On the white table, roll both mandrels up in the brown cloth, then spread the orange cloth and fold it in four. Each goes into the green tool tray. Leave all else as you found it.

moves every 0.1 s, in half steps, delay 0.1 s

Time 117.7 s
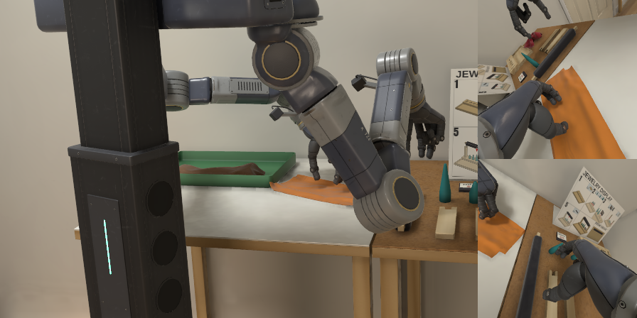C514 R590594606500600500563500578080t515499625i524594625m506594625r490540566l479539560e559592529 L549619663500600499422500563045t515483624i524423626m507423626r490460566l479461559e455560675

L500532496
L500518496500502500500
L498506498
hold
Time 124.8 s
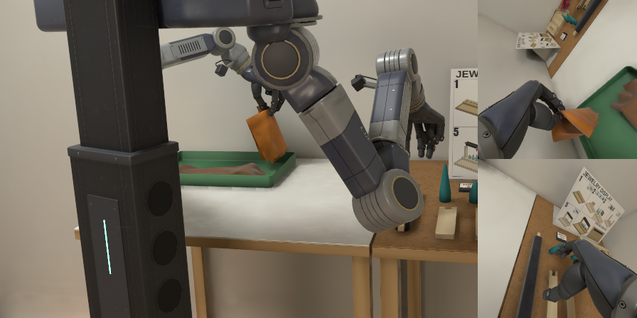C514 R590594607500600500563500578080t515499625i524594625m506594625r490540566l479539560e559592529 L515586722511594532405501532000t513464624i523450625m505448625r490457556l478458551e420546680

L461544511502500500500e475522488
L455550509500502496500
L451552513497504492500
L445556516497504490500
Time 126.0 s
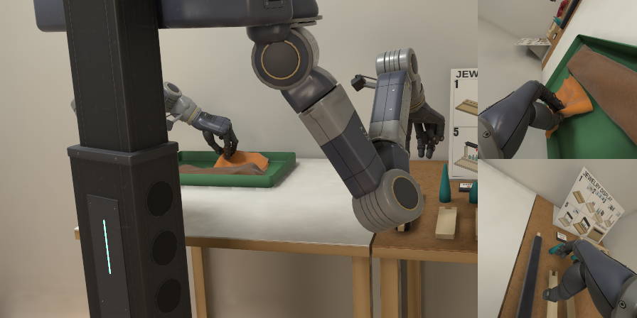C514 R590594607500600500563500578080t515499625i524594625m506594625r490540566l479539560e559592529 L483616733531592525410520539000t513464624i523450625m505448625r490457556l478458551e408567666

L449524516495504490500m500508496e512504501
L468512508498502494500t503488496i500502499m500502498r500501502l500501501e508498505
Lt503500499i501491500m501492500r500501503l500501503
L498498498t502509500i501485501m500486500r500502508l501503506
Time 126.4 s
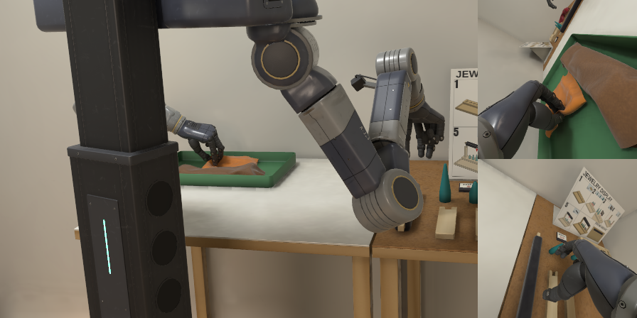C514 R590594607500600500563500578080t515499625i524594625m506594625r490540566l479539560e559592529 L476620735536591523412525540001t513463624i523448625m506446625r490458558l478459552e409567667

Lt502512500i500484500m500486500r500501505l501502507
hold
Lt500504500i500496499r500500502
Li500499500r500500502l500500501
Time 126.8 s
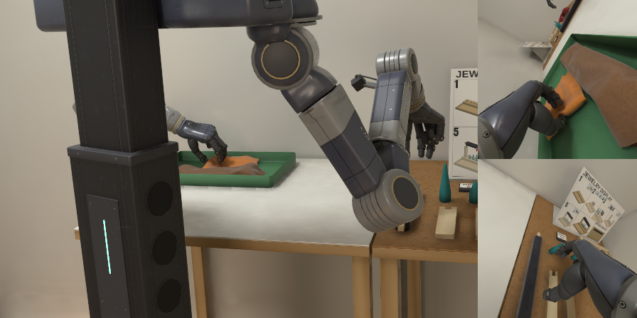C514 R590594607500600500563500578080t515499625i524594625m506594625r490540566l479539560e559592529 L476620735535591523412525540026t515474624i524433625m506432625r490460564l479461559e409567667

Lr500500502
Lr500500502
Lm500501500
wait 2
L490468503
L482440505t500505500i500495500m500495500
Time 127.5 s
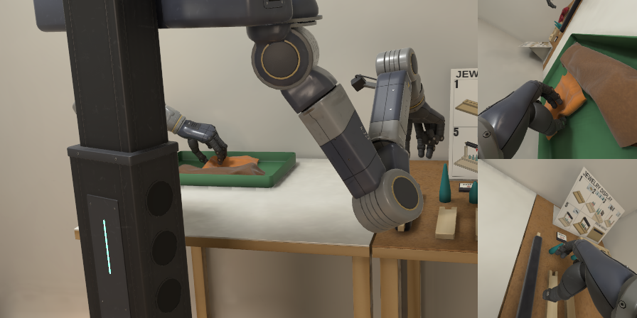C514 R590594607500600500563500578080t515499625i524594625m506594625r490540566l479539560e559592529 L475618735535591523412525540026t515474624i524432625m506433625r490460566l478461559e409566667

L480434501496494504500t500513500i500487500m500486500
L482442495492488507500t500521500i500480500m500479500
L481448489489482509500t500522500i500479500m500478500e465476492
L477452484489478511500e459476489
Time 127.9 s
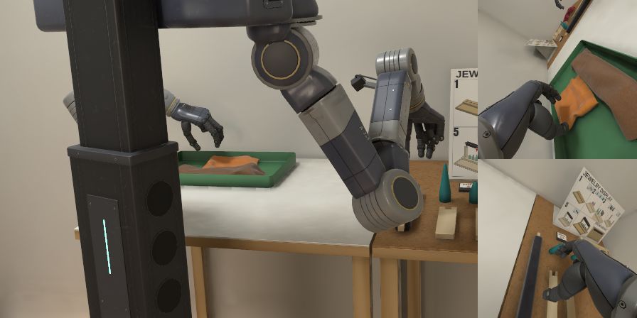C514 R590594607500600500563500578080t515499625i524594625m506594625r490540566l479539560e559592529 L471605735529593521408522531065t515493624i524413626m506413625r490460566l478461559e402562666

L474454476487478511500e457476483
L470456468487478509500
L465458460487478511500i500499500
L463460454487478511500
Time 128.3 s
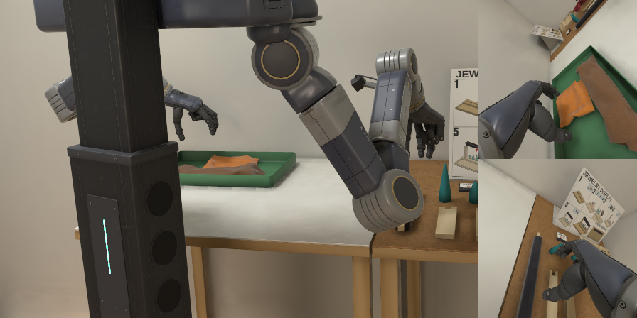C514 R590594607500600500563500578080t515499625i524594625m506594625r490540566l479539560e559592529 L463596729518597516402516513079t515501624i524406626m506406625r490460566l478461559e392557661

L460462447487478511500
L456468441487478511500e451478457
L451474435485478511500e451476453
L449476429485478511500e452482445
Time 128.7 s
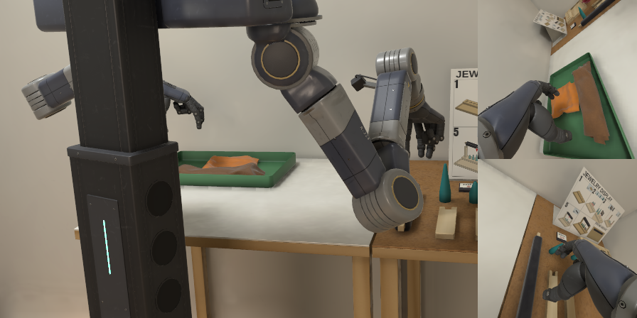C514 R590594607500600500563500578080t515499625i524594625m506594625r490540566l479539560e559592529 L452588714507600507401507493080t515501624i524406626m506406625r490460566l478461559e381553651

L446482422487478511500e454484437
L449488423487480511500e457484435
L468494450490488507500
L491498481496496502500
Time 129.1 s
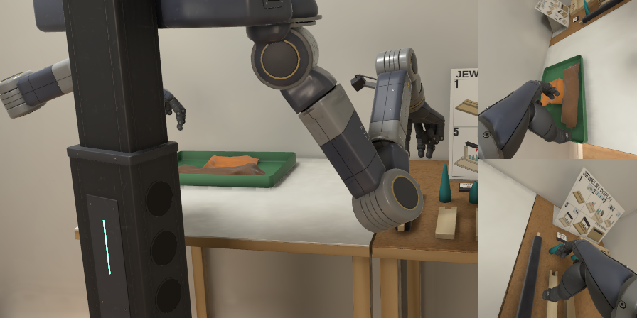C514 R590593606500600500563500578080t515499625i524594625m506594625r490540566l479539560e559592529 L443586701500600500402500480080t515501624i524406626m506406625r490460566l478461559e372550639

hold
hold
hold
hold
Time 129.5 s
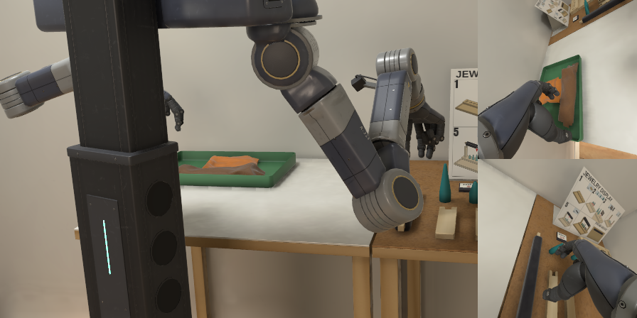C514 R590594607500600500563500578080t515499625i524594625m506594625r490540566l479539560e559592529 L443586702500600500402500481080t515501624i524406626m506406625r490460566l478461559e372550639

L498496498
hold
hold
hold
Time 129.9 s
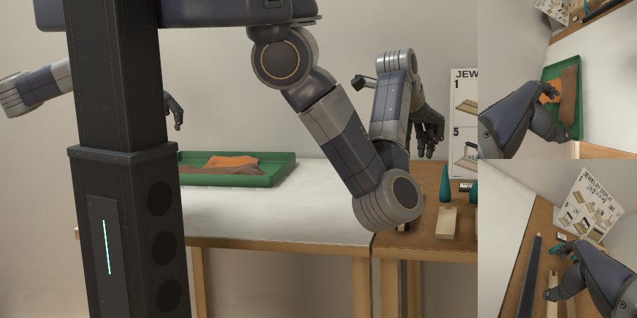C514 R590594607500600500563500578080t515499625i524594625m506594625r490540566l479539560e559592529 L443586702500600500402500481080t515501624i524406626m506406625r490460566l478461559e372550639

hold
hold
hold
hold
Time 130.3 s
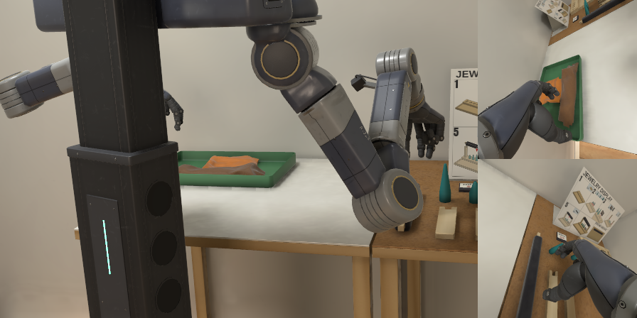C514 R590594607500600500563500578080t515499625i524594625m506594625r490540566l479539560e559592529 L443586702500600500402500481080t515501624i524406626m506406625r490460566l478461559e372550639

hold
hold
hold
hold
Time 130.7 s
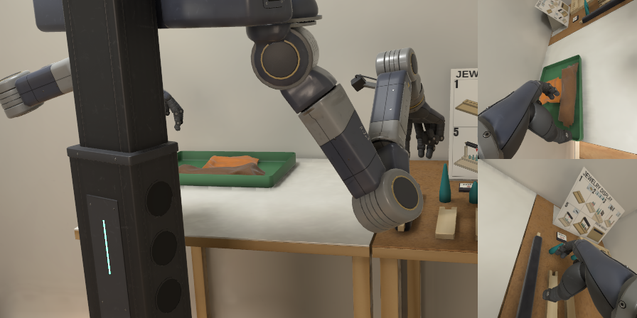C514 R590594607500600500563500578080t515499625i524594625m506594625r490540566l479539560e559592529 L443586702500600500402500481080t515501624i524406626m506406625r490460566l478461559e372550639

done
